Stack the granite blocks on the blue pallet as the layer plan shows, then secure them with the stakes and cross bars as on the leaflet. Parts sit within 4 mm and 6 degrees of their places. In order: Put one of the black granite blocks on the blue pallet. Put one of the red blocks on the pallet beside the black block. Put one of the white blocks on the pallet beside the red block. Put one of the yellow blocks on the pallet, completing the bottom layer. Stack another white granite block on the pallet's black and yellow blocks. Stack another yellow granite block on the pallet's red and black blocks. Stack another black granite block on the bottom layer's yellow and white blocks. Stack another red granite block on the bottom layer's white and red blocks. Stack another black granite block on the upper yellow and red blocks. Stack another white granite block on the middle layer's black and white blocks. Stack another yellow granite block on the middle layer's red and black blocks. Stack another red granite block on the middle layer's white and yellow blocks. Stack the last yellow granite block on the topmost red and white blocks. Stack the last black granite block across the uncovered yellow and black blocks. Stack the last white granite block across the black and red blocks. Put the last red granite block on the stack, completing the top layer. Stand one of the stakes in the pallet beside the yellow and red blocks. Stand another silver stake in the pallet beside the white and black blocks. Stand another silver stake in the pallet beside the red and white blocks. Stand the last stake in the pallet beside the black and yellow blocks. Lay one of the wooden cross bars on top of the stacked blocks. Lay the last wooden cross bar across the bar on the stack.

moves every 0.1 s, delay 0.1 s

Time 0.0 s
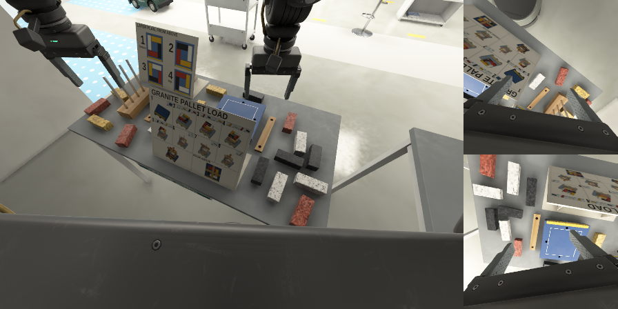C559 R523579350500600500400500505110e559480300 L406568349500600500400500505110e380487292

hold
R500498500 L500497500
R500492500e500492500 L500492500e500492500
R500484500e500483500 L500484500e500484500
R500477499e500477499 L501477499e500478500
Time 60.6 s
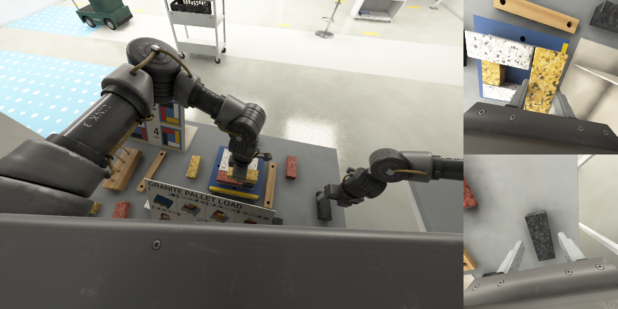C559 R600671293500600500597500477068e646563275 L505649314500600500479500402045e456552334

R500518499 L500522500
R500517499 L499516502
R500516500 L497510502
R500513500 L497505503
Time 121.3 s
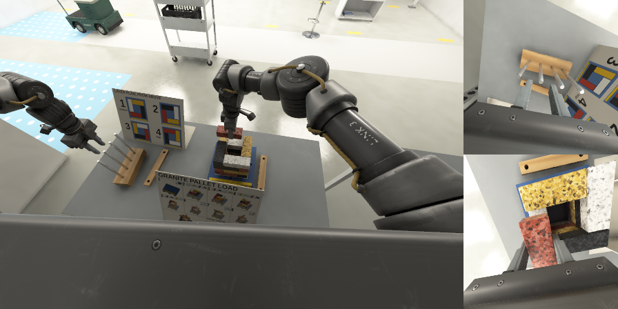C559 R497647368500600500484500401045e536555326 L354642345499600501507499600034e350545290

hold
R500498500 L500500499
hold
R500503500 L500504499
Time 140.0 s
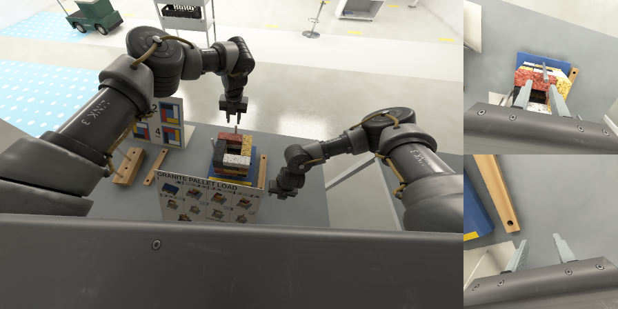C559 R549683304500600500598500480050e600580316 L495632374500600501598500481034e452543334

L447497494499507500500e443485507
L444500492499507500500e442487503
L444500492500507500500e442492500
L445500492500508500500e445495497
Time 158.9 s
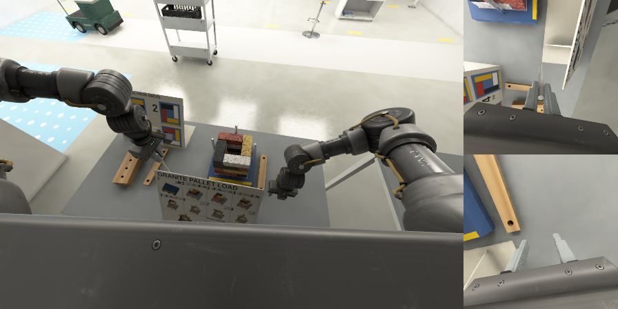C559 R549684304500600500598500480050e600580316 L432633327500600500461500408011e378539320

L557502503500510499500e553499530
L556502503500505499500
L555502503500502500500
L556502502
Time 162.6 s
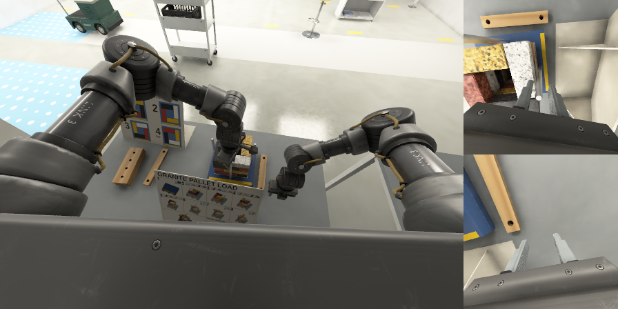C559 R549684304500600500598500480050e600580316 L495647328500600500452500412030e442548336

R488500524 L495477501500498500500
R484501532 L489480503500495500528
R482503538 L479491505500490500500
R482507538 L471501508500486500500
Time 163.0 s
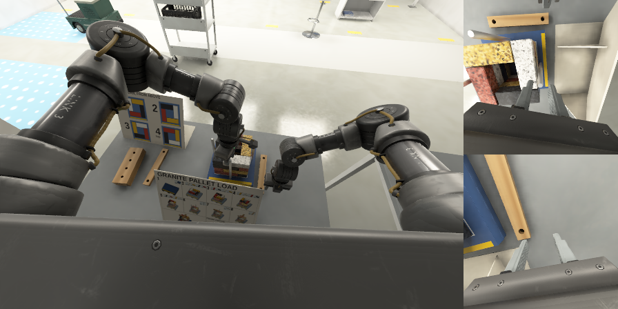C559 R544684315500600500598500480050e593579319 L492639329500600500457500410035e436543337

R483510535 L465506509500483500500
R487510526 L462508510499481500500
R492507517 L462508510500481500500
R496504508 L462510509500481500500
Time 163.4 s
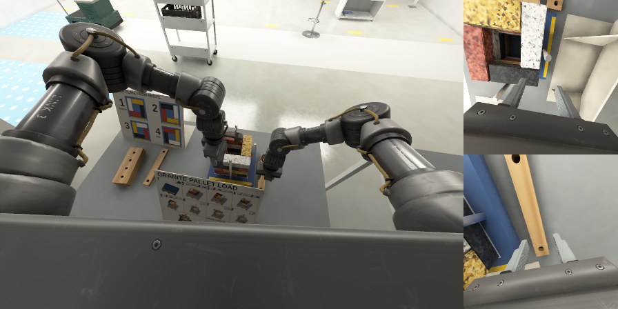C559 R538688328500600499598500480050e586581321 L478641333500600500481500402058e421546336

R499502503 L463513508500482500500
L463516510500481500500
L463519510500481500500
L462521510500481500500e469511491
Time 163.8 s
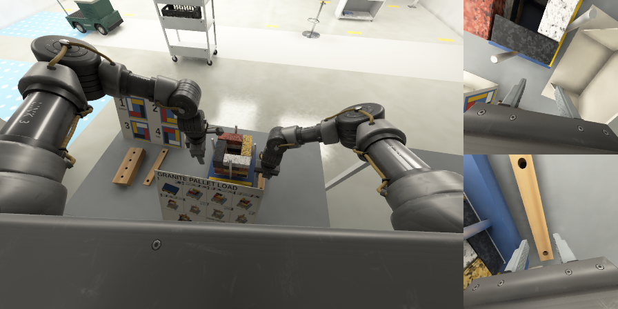C559 R537689330500600500598500480050e585581321 L462647337500600500509500400058e406551334

Re498497502 L461522510500482500500
L462521510500482500500
R500499500500499500500 L463521510500481500500
L462521510501481500500
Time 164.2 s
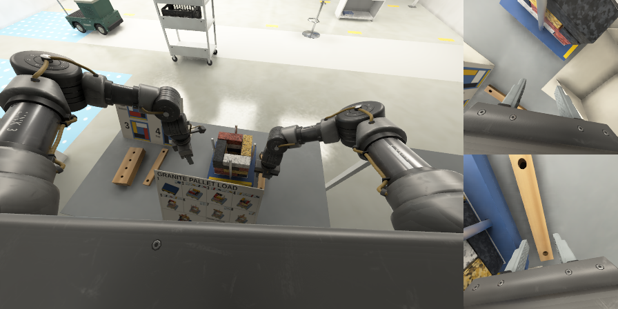C559 R537689330500600500598500480050e584580322 L446656342500600500536499407058e394556329

L462522510501481500500
L462522509500481500500
L462521510500481500500
L462521510500481500500
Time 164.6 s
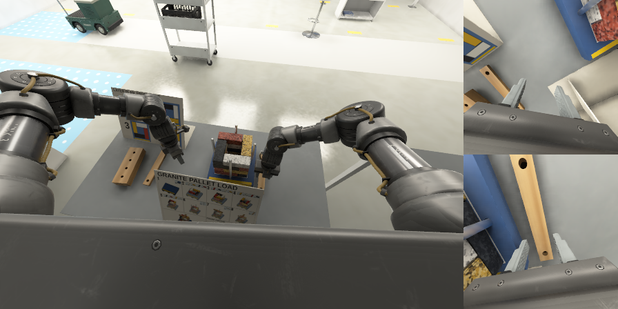C559 R537688330500600500598500481050e584580322 L429665346500600500560499420058e383562323

L463521510500481500500
L463522510501481500500
L463522510501482500500
L462522509500482501500
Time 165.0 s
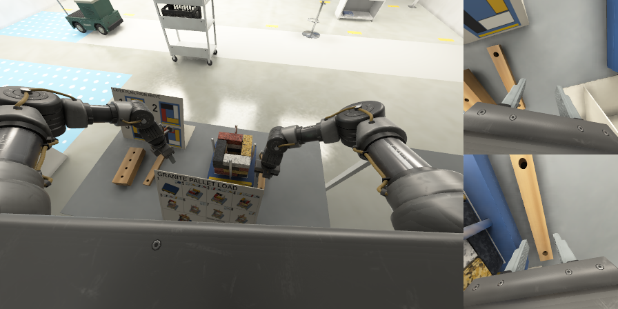C559 R537688330500600500598500481050e584580322 L413675351501600500580500440058e377568318

L463521510500481501500
L464521510501482500500
L466520509501483500500
L471517507500486500500
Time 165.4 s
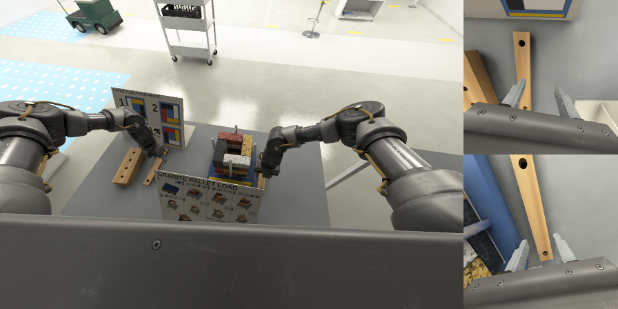C559 R537688330500600500598500481050e584580322 L398684355500600500593500463058e376574315

L481511505500490500500
L490506503501495500500
hold
hold
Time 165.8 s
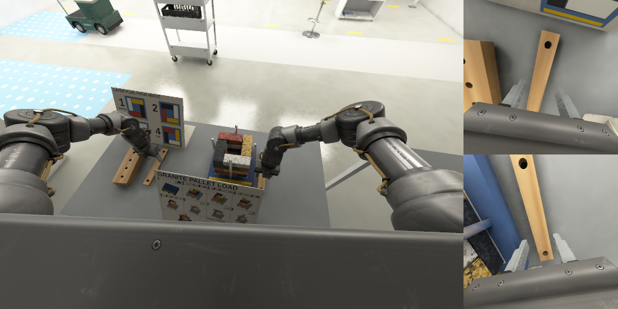C559 R538688330500600500598500481050e585580322 L391688357501600500597500475058e376577314

hold
R500507499
R500515499500501500500
R500520499
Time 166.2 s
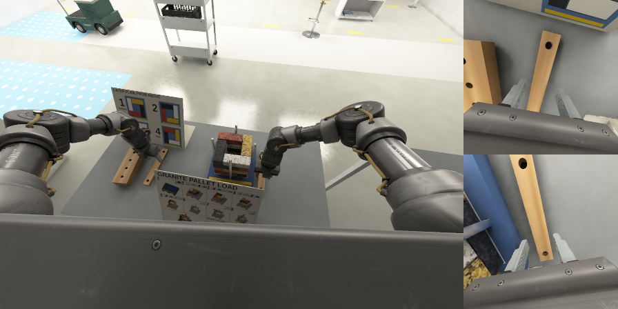C559 R537690330500600500598500481050e584582321 L391688357500600500597500475058e376577314

R500520500
R500516500
R500511500
R500505500501500500500
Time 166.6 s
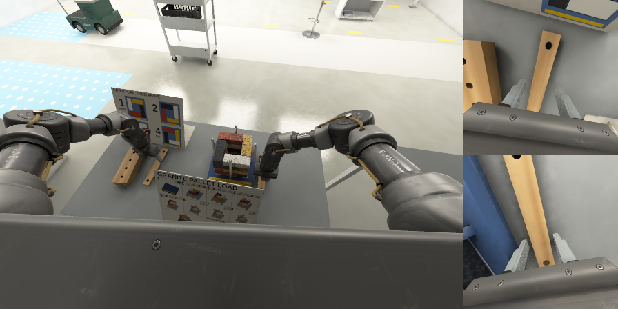C559 R537698330500600500598500480050e582587320 L391688357500600500597500475058e376577314

hold
hold
R500500500500500500460
R500500500500500500460
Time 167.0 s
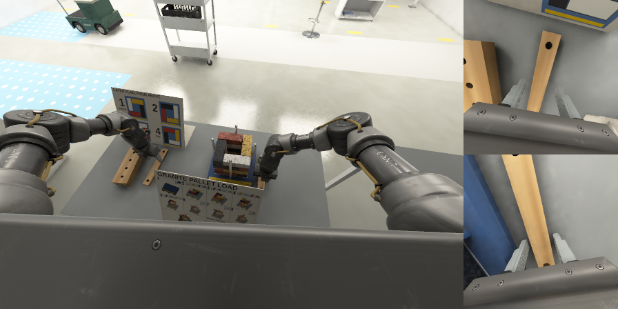C559 R537699330500600500598500480050e582587319 L391688357500600500597500475058e376577314

R500500500500500500460
R500500500500500500464
R500499500
R500494500
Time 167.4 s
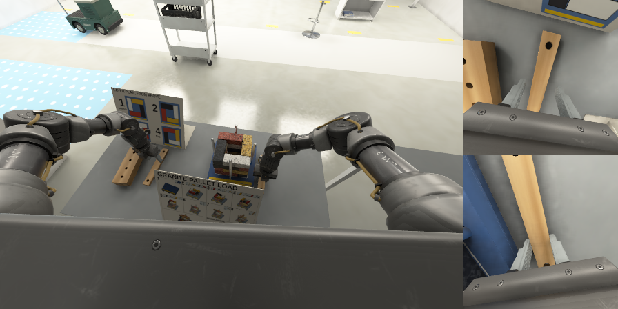C559 R537699330500600500598500480035e582587319 L391688357500600500597500475058e376577314

R499485500500501500500
R497472501500503500500
R496460502500504500500
R495451503500505500500
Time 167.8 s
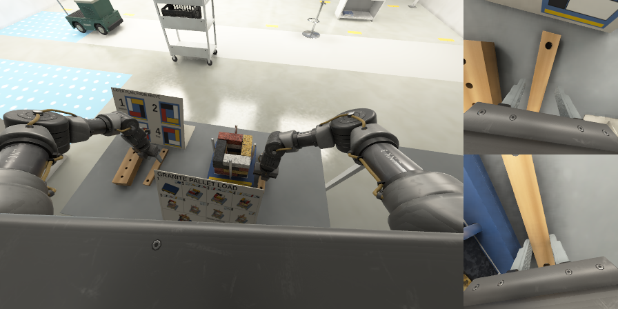C559 R536691330500600501597500477035e584581321 L391688357500600500597500475058e376577314

R494448503500506500500e503465510
R492446503499506500500e500462510
R492446503499507500500
R491445505500508499500
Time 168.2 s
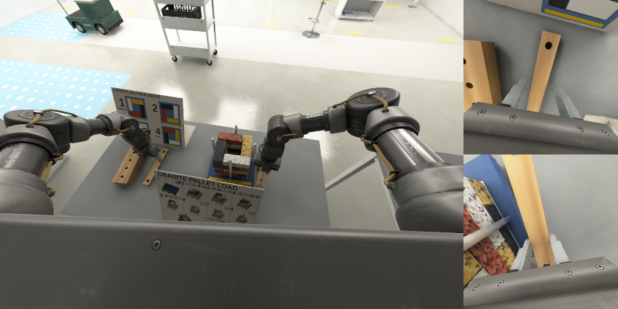C559 R534669331500600500595501469035e586566325 L391689357500600500597500475058e376577314

R491446505500509499500
R489447505499509500500e494462505
R488448505499510500500e490452504 Le500499500
R487451505500511500500e487449503
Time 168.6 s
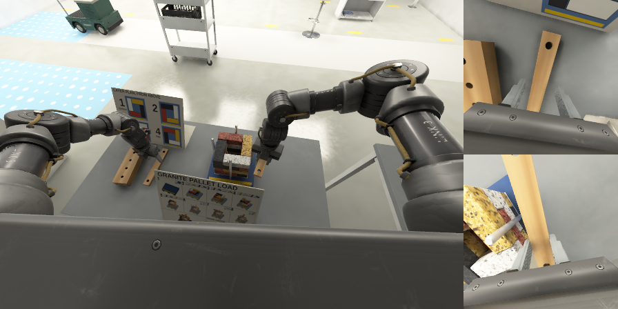C559 R530647334500600500590500457035e584549327 L391689357500600500597500475058e376577314

R487458505500512500500e485454500
R484472507500514500500e483470500
R482486509499516500500
R480495510500517500500
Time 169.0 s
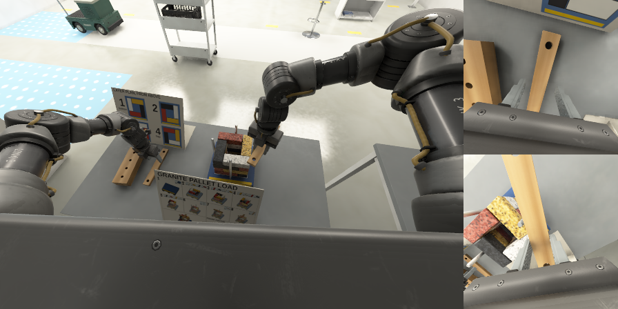C559 R524631336500600500580500440035e577535328 L391688357500600500597500475058e376576314

R480499510500518500500
R479500510500519500500
R479500509500519500500e478500502
R479500509501519500500e477495501
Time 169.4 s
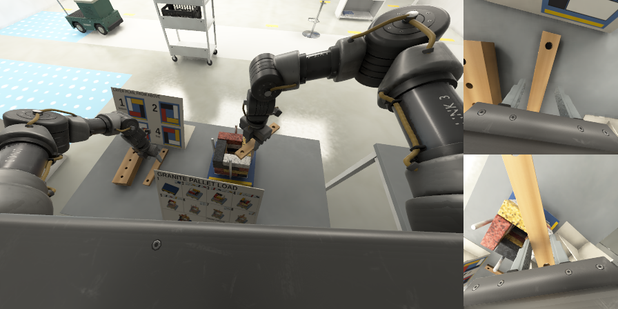C559 R515630340500600499561499421035e568537329 L391688357500600500597500475058e376576314

R479499510501518500500e476495500
R479499509500518500500
R480500510500519500500
R480500510501519500500
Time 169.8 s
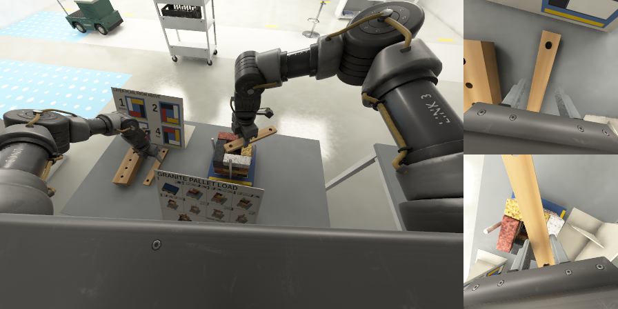C559 R506630345500600500537499407035e558537329 L391688357500600500597500475058e376576314

R479500510501519500500
R479501509501518500500e476501498
R480502509500518500500e476498497
R480503509500518500500e476503497
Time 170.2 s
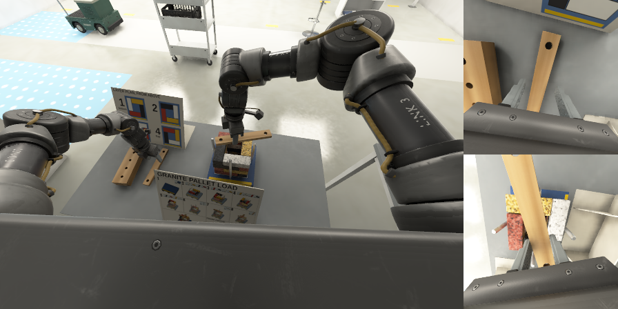C559 R497631349500600500510500401035e548538329 L391688357500600500597500475058e376577314

R480505509500518500500e478508497
R484505507501514500500e481508497
R490504505501509500500e489505498
R496501503500505500500
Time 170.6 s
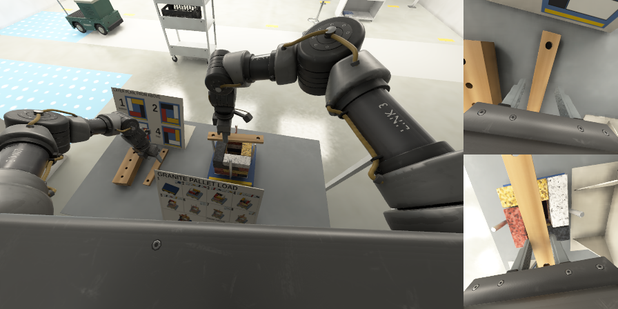C559 R490633352501600500487500401035e541541327 L391689357500600500597500475058e376577314

R499500500
hold
hold
R500504500
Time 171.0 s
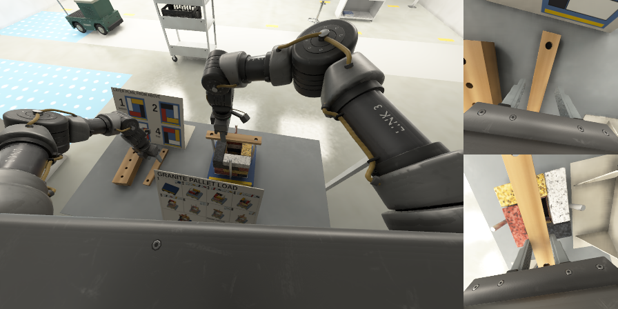C559 R489633353500600500484500401035e540541327 L391688357500600500597500475058e376576314

R500510501500500501500
R500512500
R501511500
R501513500
